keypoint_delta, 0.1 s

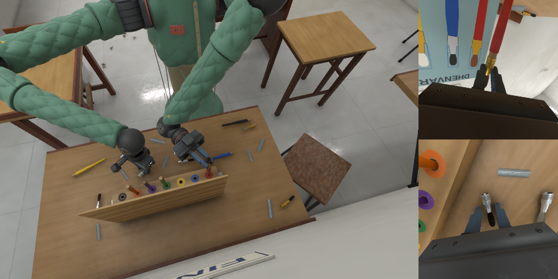R -274 787 264, -8 99 -12, -86 -1 51, 30. L -7 632 233, 71 -3 -71, 71 2 71, 13. Base. Camera 807, 0 89 45, 100 0 0

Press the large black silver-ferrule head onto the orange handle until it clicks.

R500506500501499500501500500 L500500501490501490508501508 B500500500
